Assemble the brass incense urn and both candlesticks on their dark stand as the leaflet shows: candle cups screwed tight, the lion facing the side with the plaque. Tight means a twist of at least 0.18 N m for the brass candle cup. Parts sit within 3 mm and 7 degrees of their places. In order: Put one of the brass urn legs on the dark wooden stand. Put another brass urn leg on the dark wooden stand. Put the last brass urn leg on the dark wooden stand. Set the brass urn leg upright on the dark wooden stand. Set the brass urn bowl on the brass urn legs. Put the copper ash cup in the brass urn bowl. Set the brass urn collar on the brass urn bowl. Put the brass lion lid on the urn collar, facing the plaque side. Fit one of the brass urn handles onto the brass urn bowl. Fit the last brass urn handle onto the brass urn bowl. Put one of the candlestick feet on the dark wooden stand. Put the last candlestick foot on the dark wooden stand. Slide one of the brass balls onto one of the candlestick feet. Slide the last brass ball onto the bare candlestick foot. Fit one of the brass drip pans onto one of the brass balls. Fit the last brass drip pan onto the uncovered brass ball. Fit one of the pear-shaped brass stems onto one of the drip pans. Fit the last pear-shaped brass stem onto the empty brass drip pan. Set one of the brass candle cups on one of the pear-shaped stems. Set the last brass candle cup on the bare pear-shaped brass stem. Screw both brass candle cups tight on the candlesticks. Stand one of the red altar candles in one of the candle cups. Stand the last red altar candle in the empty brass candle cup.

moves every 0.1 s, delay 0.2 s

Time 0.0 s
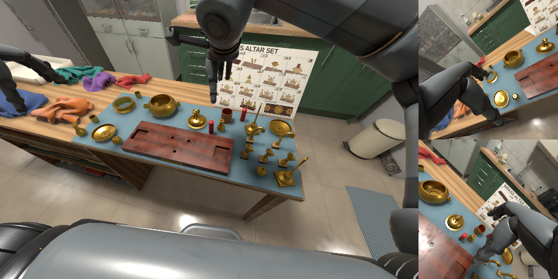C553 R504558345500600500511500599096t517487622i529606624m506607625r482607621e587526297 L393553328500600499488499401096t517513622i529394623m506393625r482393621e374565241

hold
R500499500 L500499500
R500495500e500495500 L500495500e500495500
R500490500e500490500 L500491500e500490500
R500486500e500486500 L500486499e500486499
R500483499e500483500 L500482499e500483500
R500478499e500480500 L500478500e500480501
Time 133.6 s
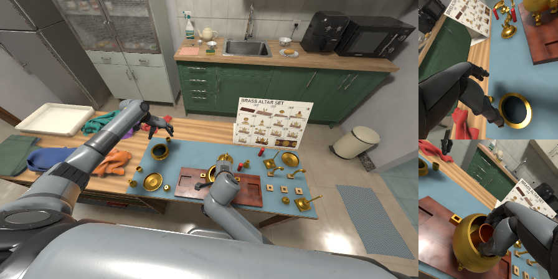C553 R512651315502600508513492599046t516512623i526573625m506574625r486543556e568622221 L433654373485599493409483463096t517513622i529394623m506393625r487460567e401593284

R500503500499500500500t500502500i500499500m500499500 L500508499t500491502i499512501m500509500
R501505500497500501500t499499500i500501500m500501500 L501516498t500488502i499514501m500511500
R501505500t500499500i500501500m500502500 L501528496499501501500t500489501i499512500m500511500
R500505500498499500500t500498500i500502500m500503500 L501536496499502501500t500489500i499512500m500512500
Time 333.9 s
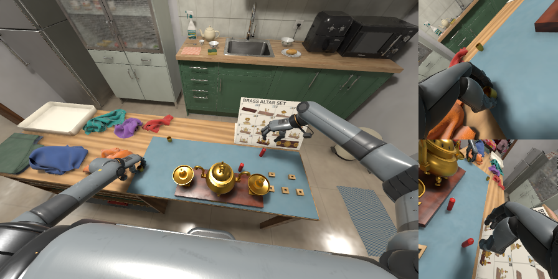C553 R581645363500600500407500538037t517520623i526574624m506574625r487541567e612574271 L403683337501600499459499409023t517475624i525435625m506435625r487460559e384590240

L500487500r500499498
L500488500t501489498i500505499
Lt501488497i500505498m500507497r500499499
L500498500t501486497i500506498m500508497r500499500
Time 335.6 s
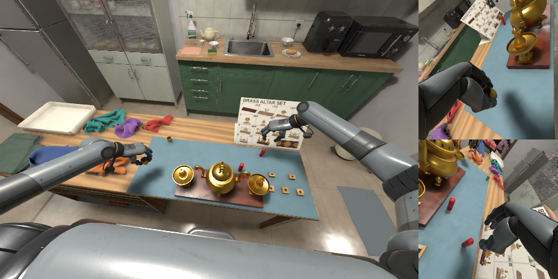C553 R581645363500600500407500538037t517520623i526574624m506574625r487541567e612574271 L427649331499600501415500448023t517475624i525435624m506436625r486457557e374565246

L559480485500528499500
L557482485500527499500
L551486487500524499500
L543490489499520499500
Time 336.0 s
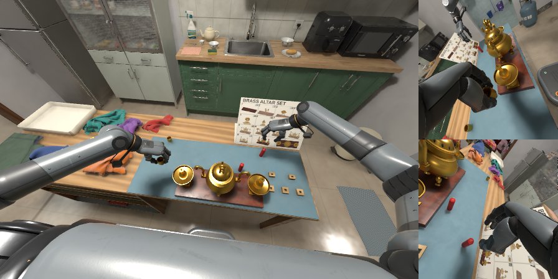C553 R581645363500600500407500538037t517520623i526574624m506574625r487541567e612574271 L454638323501600501400501493023t517475624i525435624m506436625r486457557e376571256

L530494493499513499500
L517498496500507499500
L507499498
hold
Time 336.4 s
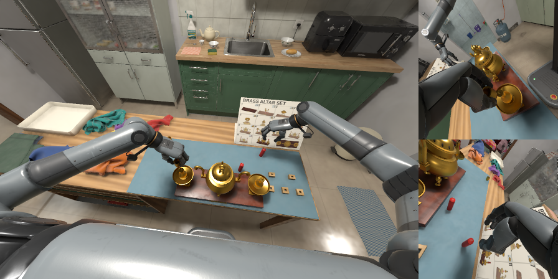C553 R581645363500600500407500538037t517520623i526574624m506574625r487541567e612574271 L468636320502600501401502514023t517475624i525435624m506436625r486457557e381577265

hold
hold
L500500500
hold
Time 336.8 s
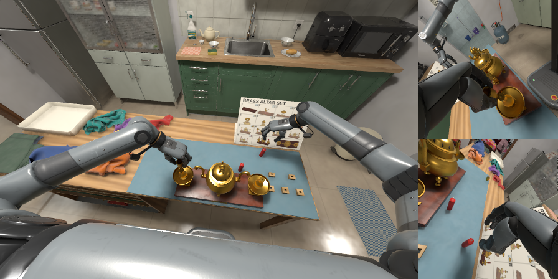C553 R581645363500600500407500538037t517520623i526574624m506574625r487541567e612574271 L469636320502600501401502515023t517475624i525435624m506436625r486457557e381578265

hold
L499500498
L499502497501500501500
L499503496501500502500
L499503495
L498503496
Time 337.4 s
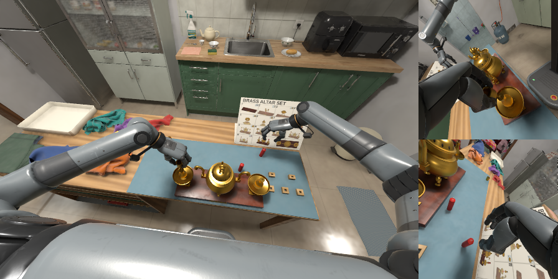C553 R581645363500600500407500538037t517520623i526574624m506574625r487541567e612574271 L468637319501600501401501515023t517475624i525435624m506436625r486457557e381577265

L498503496
L499503497
L500503499
L502503500
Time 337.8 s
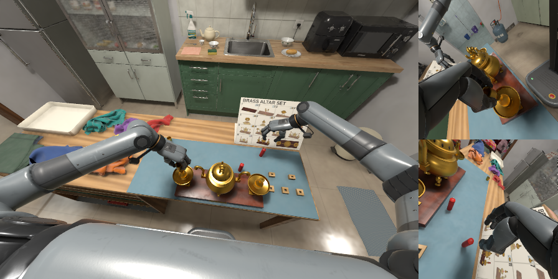C553 R581645363500600500407500538037t517520623i526574624m506574625r487541567e612574271 L468638317501600502401501515023t517475624i525435624m506436625r486457557e380577263

L502503501
L502502501
L500502500
L499503499
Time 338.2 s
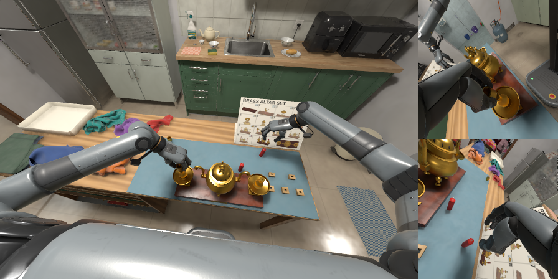C553 R581645363500600500407500538037t517520623i526574624m506574625r487541567e612574271 L468639317501600501401501515023t517475624i525435624m506436625r486457557e381578264

L499504499
hold
L499501500
hold
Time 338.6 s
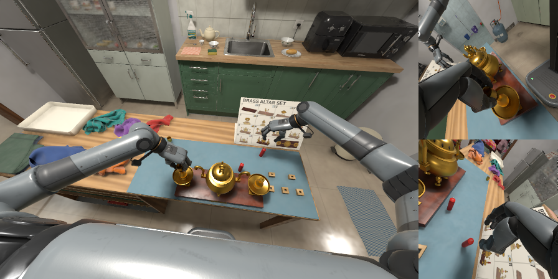C553 R581645363500600500407500538037t517520623i526574624m506574625r487541567e612574271 L468641317501600501401501515023t517475624i525435624m506435625r486457557e381579263

L499500499
hold
Lt500492498i500504499m500504499
Lt500499500i500501500m500501500
Lt500501500i500499500m500499500
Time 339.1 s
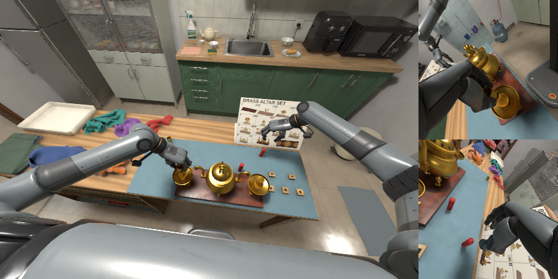C553 R581645363500600500407500538037t517520623i526574624m506574625r487541567e612574271 L468641317501600502401501515026t517476624i525434625m506433626r486457557e381579263

Lt500502500i500499500m500499500
L499498499t500502500i500498500m500499500
L499493499t500503500i500498500m500498500
L499486500500499500500t500506500i501493500m500492499r500501503
L499478502500498500500t500507500i501491500m500489498r500501505
L497475507500496500500t501500500i500498500m500496499r500501505
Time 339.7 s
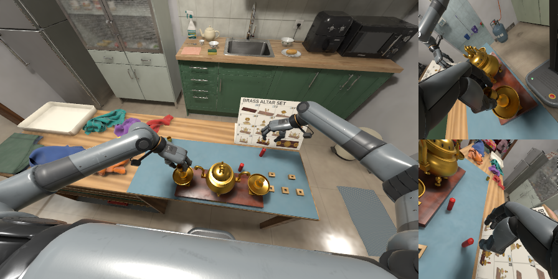C553 R581645363500600500407500538037t517520623i526574624m506574625r487541567e612574271 L468638317501600502401500514033t516479624i526431625m506429626r486457557e380577263

L492479518500491500500t500503500i500496500m500496500r500501505
L487489529500487500500i500497500m500499500r500501505
L482505539499484500500r500501504
L480519544499482500500i500498500
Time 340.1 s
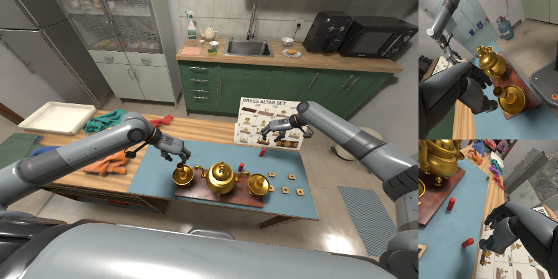C553 R581645363500600500407500538037t517520623i526574624m506574625r487541567e612574272 L464630325500600502400500502043t517483624i526424625m506422625r487459564e379574264

L479527545500482500500
L479530544500482500500
L480531544500482501500
L480532544501482501500
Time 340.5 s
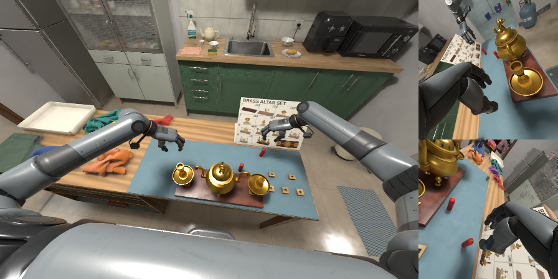C553 R581645363500600500407500538037t517520623i526574624m506574625r487541567e612574271 L455642347500600499404500471046t516484624i526422625m506422625r487460566e383580268

L480532544501482500500
L479532544500482500500
L479532544500481500500
L480532543501481501500
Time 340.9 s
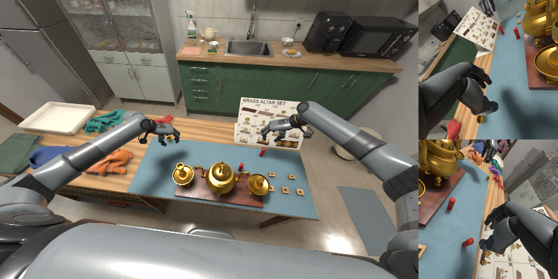C553 R581645363500600500407500538037t517520623i526574624m506574625r487541567e612574271 L447654364500600499414499450046t516484624i526422625m506422625r487460566e390588275

L481532542501482501500
L483532538500484500500
L486530531501486500500
L490525523501490501500
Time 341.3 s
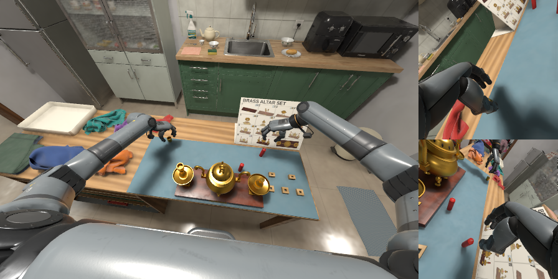C553 R581645363500600500407500538037t517520623i526574624m506574625r487541567e612574271 L438670383500600497432498427046t516484624i526422625m506422625r487460566e402594285

L494517514501494501500
L497509507501497501500
L499504502
hold
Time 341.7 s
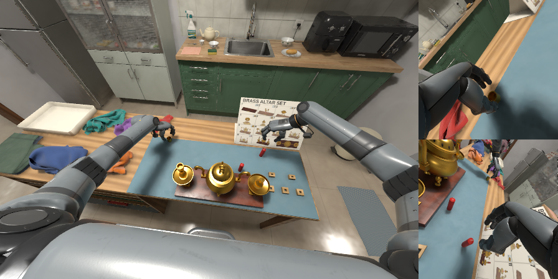C553 R581645363500600500407500538037t517520623i526574624m506574625r487541567e612574271 L435676389500600498438498421046t516484624i526422625m506422625r487460566e410595290

hold
L499504501
L499509502
L499515502501500500500
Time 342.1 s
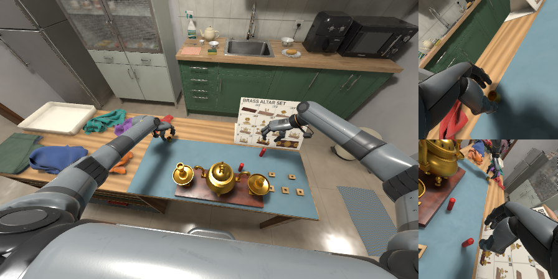C553 R581645363500600500407500538037t517520623i526574624m506574625r487541567e612574272 L435677389499600498438498421046t516484624i526422625m506422625r487460566e411595291

L500518502t500496500i500503500m500503500
L500515501t500494500i500505500m500505500
L500510501i499506500m500505500
L500505500500501500500t500495500i499506500m500505500
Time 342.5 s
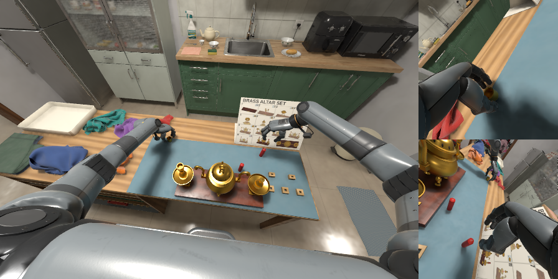C553 R581645363500600500407500538037t517520623i526574624m506574625r487541567e612574271 L435684390499600499438499421038t516480624i526426625m506426625r487460566e416596293

Lt500495500i499506500m500505500
L500500500t500495500i499506500m500505500
Lt500495500i499506500m500505500
Lt500500499i499506500m500505500
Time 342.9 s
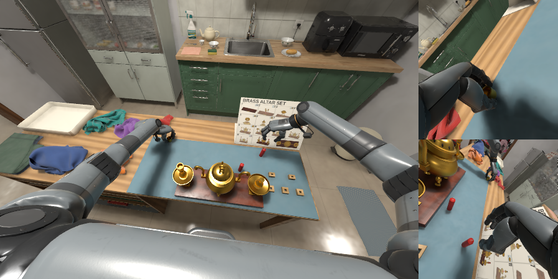C553 R581645363500600500407500538037t517520623i526574624m506574625r487541567e612574272 L435685390499600499437499422027t516475624i525433625m506432625r487460566e418596295

Li500501499m500505500
Lt501495499i500503499m500501500
Lt501488498i500504499m500501499r500500499
Lt501485497i500506499m500502498r500500497
Lt501489498i500505499
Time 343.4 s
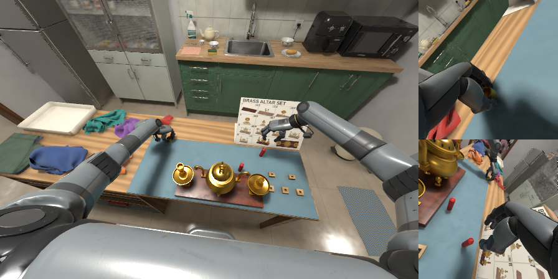C553 R581645363500600500407500538037t517520623i526574624m506574625r487541567e612574271 L435685390499600499437499422024t517475624i525435625m506434625r487460566e418596295

Li500506498r500500497
Lr500500497
Lm500504499
Lt502489498r500500497
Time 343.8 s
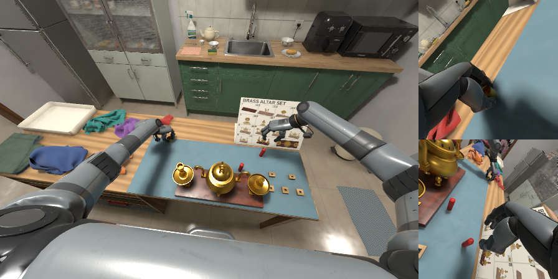C553 R581645363500600500407500538037t517520623i526574624m506574625r487541567e612574271 L435685390499600499437499422023t516474624i525435625m506434624r487460563e418596295

hold
L500497500i499506499r500499497
L500494500501499500500
L500490500t501489497i499507498m500505498r500499498
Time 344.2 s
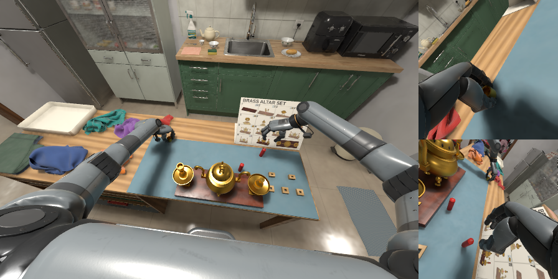C553 R581645363500600500407500538037t517520623i526574624m506574625r487541567e612574271 L435685390499600499437499422023t516474624i525434625m506434625r487459559e418596295

L499488499500500500500r500499499
L500487500t501488497i499508498r500499499
L500489500t502487497m500505498r500499499
hold
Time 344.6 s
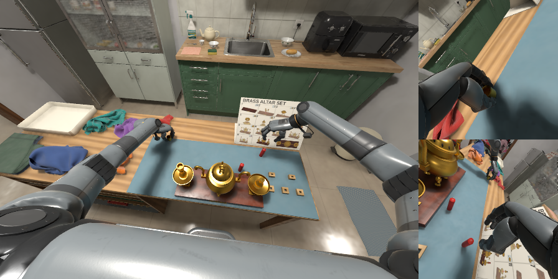C553 R581645363500600500407500538037t517520623i526574624m506574625r487541567e612574271 L435681390499600499438499422023t516474624i525435625m506434624r487458557e414596292

L500498499
hold
hold
hold
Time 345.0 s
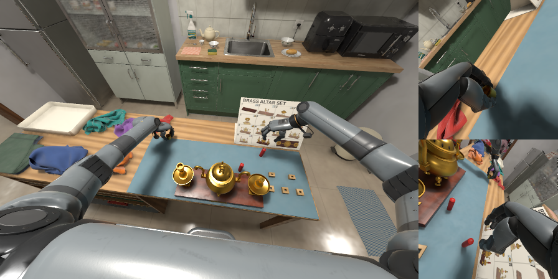C553 R581645363500600500407500538037t517520623i526574624m506574625r487541567e612574271 L435679390499600499438499422023t516474624i525435625m506434624r486457556e412596291

L507494496
L515488490
L526481482e480501481
L536475475
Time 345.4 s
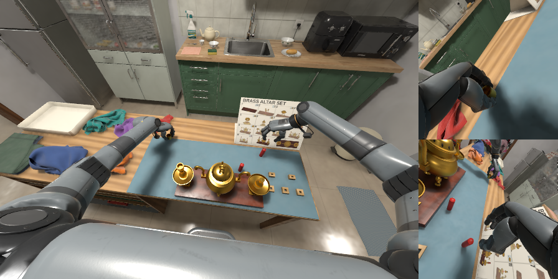C553 R581645363500600500407500538037t517520623i526574624m506574625r487541567e612574271 L439675387499600499438499422023t516474624i525435625m506434624r486457556e410596288

L543471470
L546470469
L547469469
L546469469
